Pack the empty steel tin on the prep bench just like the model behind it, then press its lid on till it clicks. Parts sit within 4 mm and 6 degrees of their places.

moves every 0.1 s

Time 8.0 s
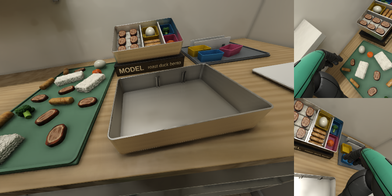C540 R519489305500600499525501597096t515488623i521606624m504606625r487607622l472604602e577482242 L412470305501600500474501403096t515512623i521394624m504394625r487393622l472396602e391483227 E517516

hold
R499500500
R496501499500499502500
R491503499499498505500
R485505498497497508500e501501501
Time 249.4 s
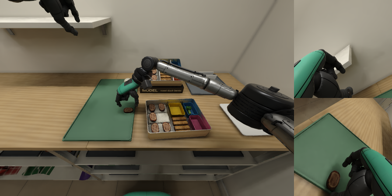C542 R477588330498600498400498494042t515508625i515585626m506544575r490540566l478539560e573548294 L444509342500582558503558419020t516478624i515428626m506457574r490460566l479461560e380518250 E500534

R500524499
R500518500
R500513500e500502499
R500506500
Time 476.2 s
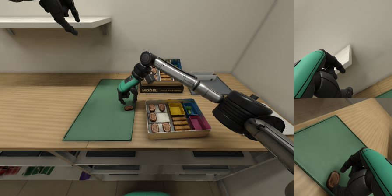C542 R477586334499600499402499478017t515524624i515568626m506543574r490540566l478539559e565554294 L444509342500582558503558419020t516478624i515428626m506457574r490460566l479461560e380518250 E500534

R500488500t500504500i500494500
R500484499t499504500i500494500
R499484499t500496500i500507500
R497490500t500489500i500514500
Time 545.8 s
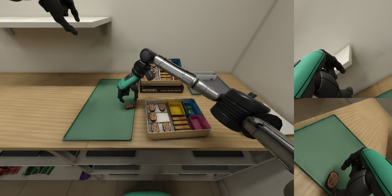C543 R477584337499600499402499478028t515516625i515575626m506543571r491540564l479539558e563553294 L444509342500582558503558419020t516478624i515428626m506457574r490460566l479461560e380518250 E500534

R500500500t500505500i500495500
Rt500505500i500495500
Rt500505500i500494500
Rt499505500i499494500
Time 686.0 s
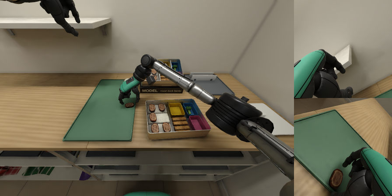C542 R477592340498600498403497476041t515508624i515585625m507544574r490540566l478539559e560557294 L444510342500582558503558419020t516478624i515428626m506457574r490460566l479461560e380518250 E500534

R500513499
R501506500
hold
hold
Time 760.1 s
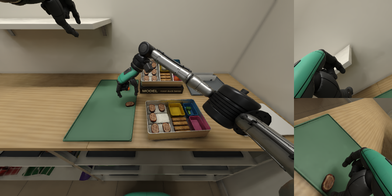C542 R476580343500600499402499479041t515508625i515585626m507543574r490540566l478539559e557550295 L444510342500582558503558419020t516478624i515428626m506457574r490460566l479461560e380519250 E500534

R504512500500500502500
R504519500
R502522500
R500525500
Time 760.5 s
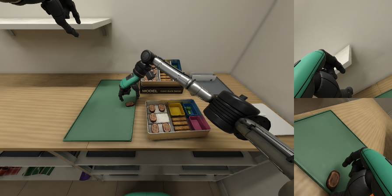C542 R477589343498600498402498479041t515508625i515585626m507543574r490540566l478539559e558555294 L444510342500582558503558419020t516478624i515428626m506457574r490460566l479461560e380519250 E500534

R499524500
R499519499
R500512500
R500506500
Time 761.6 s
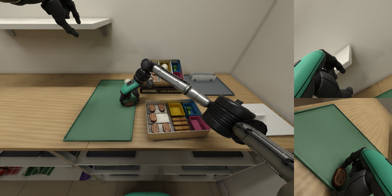C542 R477596343498600498402497479037t515512625i515583626m507543574r490540566l478539559e558558293 L444510342500582558503558419020t516478624i515428626m506457574r490460566l479461560e380519250 E500534

hold
Ri500496500
Rt500498500i500496500
Ri500496500
Ri500496500
Ri500495500
Rt500499500
Ri501495500
Ri501494500
Rt500499500
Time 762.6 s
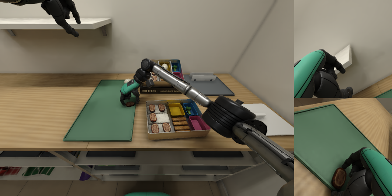C542 R477596343498600498402497479037t515509625i515579626m507543574r490540566l478539559e558558293 L444510342500582558503558419020t516478624i515428626m506457574r490460566l479461560e380519250 E500534

Ri500494500
Rt500500499i500497499l501500500
Rt500501499i500497499m500500499r500500499l501500499
Rt500502499i501496499m500500498r500500498
Rt500502500
R501500500m500500498r500500498l500501499
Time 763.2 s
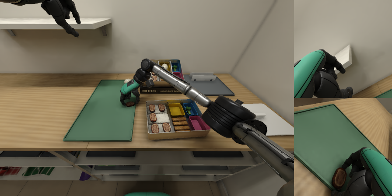C542 R477596343498600498402497479034t515511624i515577625m507543572r490540564l479539558e558558293 L444510342500582558503558419020t516478624i515428626m506457574r490460566l479461560e380519250 E500534

Ri500496500
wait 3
R501495500
R501488500
R500478500
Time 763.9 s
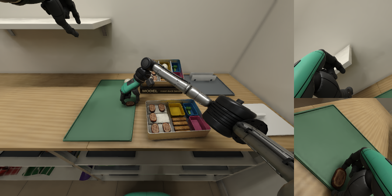C542 R477594343498600498402498479034t515511624i515577625m507543571r490540564l479540558e558558293 L444510342500582558503558419020t516478624i515428626m506457574r490460566l479461560e380519250 E500534

R500473500501500499500e501485504
R499476500t500502500i501497500
R500488499i500497500
Rt500504500m500500503r500500502l500499502
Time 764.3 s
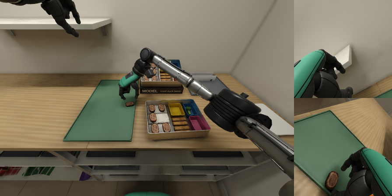C542 R477585343499600499402499479031t515513624i515573625m507543571r490540564l479540558e558553295 L444510342500581558503558419020t516478624i515428626m506457574r490460566l479461560e380519250 E500534

Rt500506500i500496500
Ri500495500r500500502
Rt500505500
Rt500504500i500495500
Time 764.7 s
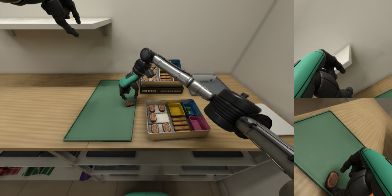C542 R477585343499600499402499479022t516518624i515568625m507543574r490540566l479539559e558553295 L444510342500582558503558419020t516478624i515428626m506457574r490460566l479461560e380519250 E500534

Rt500504500i500495500
Rt499504500i500495500
R500498500t499504500i500495500
R500495500t499504500i500495500
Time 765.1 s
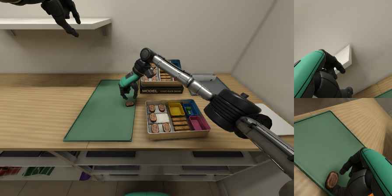C542 R477585343499600499402499479015t515523624i515562625m507543574r490540566l479539559e558553295 L444510342500582558503558419020t516478624i515428626m506457574r490460566l479461560e380519250 E500534

R500491500t500505500i500495500
R500487499t500505500i500495500
R499487500t500499500i499510500
R498492500t500492500i499517500
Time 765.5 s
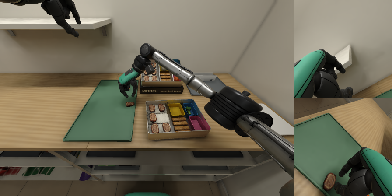C542 R477581343499600499402499479009t515527624i516559626m507543574r490540566l479539559e558551295 L444510342500582558503558419020t516478624i515428626m506457574r490460566l479461560e380519250 E500534

R497498500499499499500t500486500i499522500
R498500500t500484500i500519500
Rt500488500
hold
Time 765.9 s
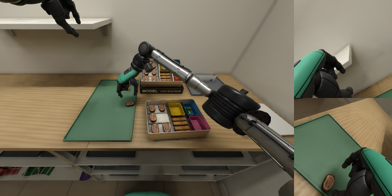C542 R476580343500600498403499478037t515511624i515583626m507543574r490540566l479539559e556550295 L444510342500582558503558419020t516478624i515428626m506457574r490460566l479461560e380519250 E500534

hold
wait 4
R500500500
R500501500
R502506500500501501500
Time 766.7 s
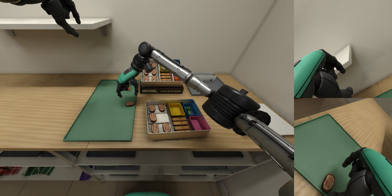C542 R476581343500600499402499478041t515508624i515585626m507543574r490540566l479539559e556550295 L444510342500582558503558419020t516478624i515428626m506457574r490460566l479461560e380519250 E500534

R504512500500501502500
R503518500500501502500
R501522500
R500524500
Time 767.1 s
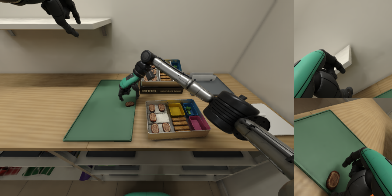C542 R477589343497600499402497479041t515508624i515585626m507543574r490540566l479539559e558555294 L444510342500582558503558419020t516478624i515428626m506457574r490460566l479461560e380519250 E500534

R500523500
R500519500
R500513500
R500506499
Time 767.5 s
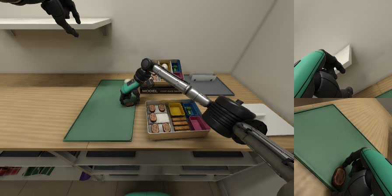C542 R477596343497600498402497479041t515508624i515585626m507543574r490540566l479539559e558558293 L444510342500582558503558419020t516478624i515428626m506457574r490460566l479461560e380519250 E500534

hold
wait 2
Rt500507500i500496500
hold
R500500500
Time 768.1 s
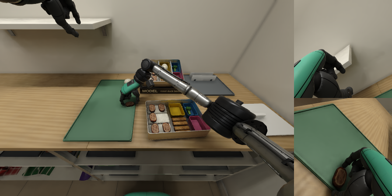C542 R477596343497600499402497479036t515512624i515583626m507543574r490540566l479539559e558559293 L444510342500582558503558419020t516478624i515428626m506457574r490460566l479461560e380519250 E500534

Rt500499500i500496500
Ri500496500
Ri500495500
Ri500495500
Ri500494500
Ri500494500
Rt500501500i500498500
Rt501502500i501497499m500500499r500500499l500500499
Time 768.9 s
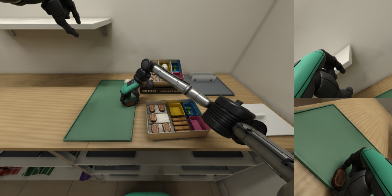C542 R477596343497600499402497479035t515511624i515578626m507543574r490540566l479539559e558559293 L444510342500582558503558419020t516478624i515428626m506457574r490460566l479461560e380519250 E500534

Rt501503500i501496499m500500498
Rt500503500r500500498l500501498
Rm500500498
hold
hold
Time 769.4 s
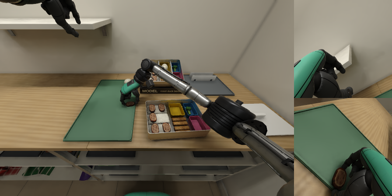C542 R477596343497600499402497479033t515512624i515577625m507544572r490540564l478540557e558559293 L444510342500582558503558419020t516478624i515428626m506457574r490460566l479461560e380519250 E500534

R500494500
R500487500500500499500
R500478500l501500500
R500474499500500499500t500501500i500497500r500501499
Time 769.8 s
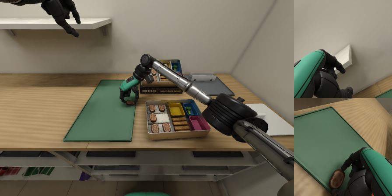C542 R477590343498600499402498479030t515514624i515574625m507544572r490540564l479540557e558557294 L444510342500582558503558419020t516478624i515428626m506457574r490460566l479461560e380519250 E500534

R500476499t500502500i500498500e501486504
Ri500498500
Rt500503500i500498500m500500503r500499503l500499502
Rt500505500i500496500
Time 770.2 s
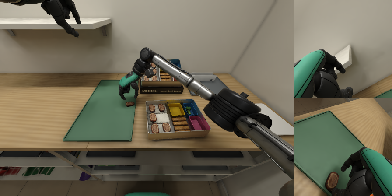C542 R477585343499600499402499479026t515516624i515572625m507543573r490540565l479539558e558553295 L444510342500582558503558419020t516478624i515428626m506457574r490460566l479461560e380519250 E500534

Rt500505500
Rt500505500i500496500
Rt500505500i500496500
Rt500505500i500496500
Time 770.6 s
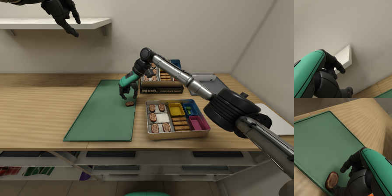C542 R477585343499600499402499479018t515522625i516567625m507543574r490540566l479539559e558553295 L444510342500582558503558419020t516478624i515428626m506457574r490460566l479461560e380519250 E500534

Rt500505500i500496500
Rt500505500i500496500
R500497500t500505500i500496500
R500494500t500505500i500496500
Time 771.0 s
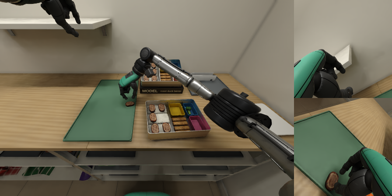C542 R477585343499600499402498479010t515528625i516562625m507543574r490540566l479539559e558553295 L444510342500582558503558419020t516478624i515428626m506457574r490460566l479461560e380519250 E500534

R500489500t500505500i500496500
R500486499t500502500i500498500
R499489500500499499500t499493500i499509500
R498495500500498499500t499487500i499515500
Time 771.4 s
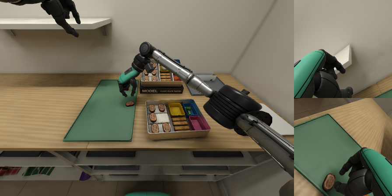C542 R476580343499600499402499478011t515528625i515564625m507544575r490540566l479539559e557551295 L444510342500582558503558419020t516478624i515428626m506457574r490460566l479461560e380519250 E500534

R497499500t500483500i500520500
Rt500483500i500518500
hold
hold
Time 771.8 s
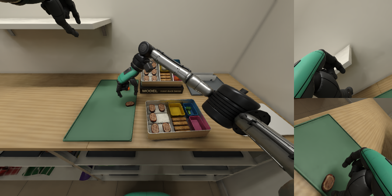C542 R476580343500600499403499477040t515510625i515585625m507544575r490540566l479539559e556550295 L444510342500582558503558419020t516478624i515428626m506457574r490460566l479461560e380519250 E500534

hold
hold
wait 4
R502506501500500501500
R504513501500501502500
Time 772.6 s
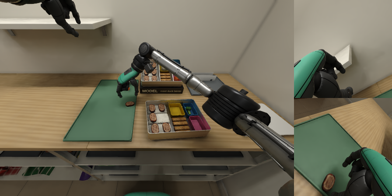C542 R476582343499600499403499477041t515508625i515585625m507544575r490540566l479539559e556551295 L444510342500582558503558419020t516478624i515428626m506457574r490460566l479461560e380519250 E500534

R504519500
R502522500
R500524500
R499523500
